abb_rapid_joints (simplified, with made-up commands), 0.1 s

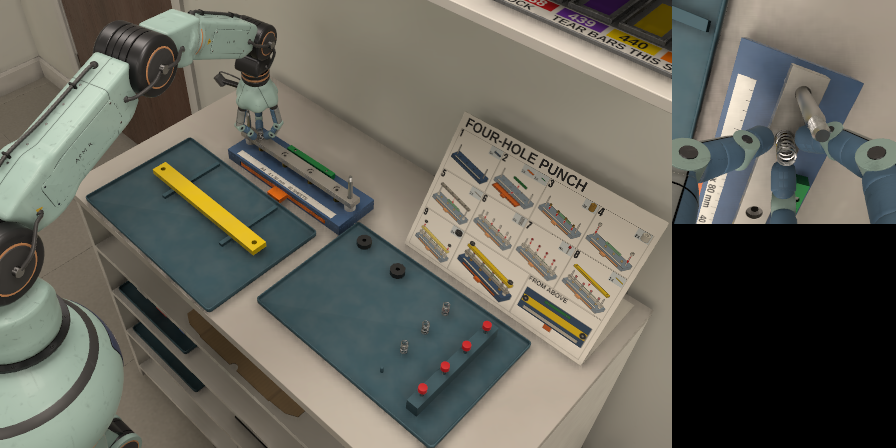R joints -16 64 52 2 58 24, 651 204 85, 2 6 -100, 99 -16 1, 19, tips 0 -17 147, 15 9 147, -16 9 146. Torso joints 319. Base. Camera -131 -816 1125, 49 48 -73, 70 -71 0
MoveAbsJ [-16.1,63.6,52.1,2.3,58.0,23.9], v10, fine, tool0;
g_MoveTo 18.6;
Set_thumb [0.0,-16.6,146.5];
Set_index [15.3,8.6,146.7];
Set_middle [-15.5,8.5,146.3];
Set_torso [318.6];
Set_base [0.0,0.0,0.0];

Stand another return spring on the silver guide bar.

g_MoveTo 20.3;
Set_thumb [0.0,-18.7,146.5];
Set_index [15.7,8.7,146.7];
Set_middle [-16.5,8.7,146.3];
